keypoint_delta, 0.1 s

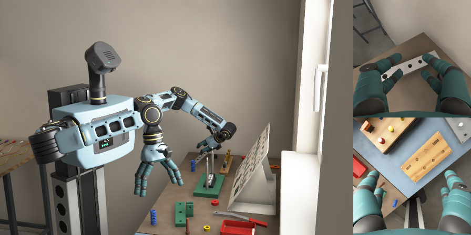R -64 519 1122, 9 98 -15, -83 0 -55, 112, tips 19 -66 131, 19 66 131, -19 66 131, -19 -66 131. L 130 729 2032, -51 62 59, 76 1 65, 35, tips 18 25 131, 19 -26 131, -19 -26 131, -19 25 131. Base. Camera 1581, 0 26 96, 100 2 0

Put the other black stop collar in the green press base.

R500500500500499501500500501t500500500i500500500m500500500r500500500 L504504516584503516569504562t500500500i500500500m500500500r500499500 B500500500
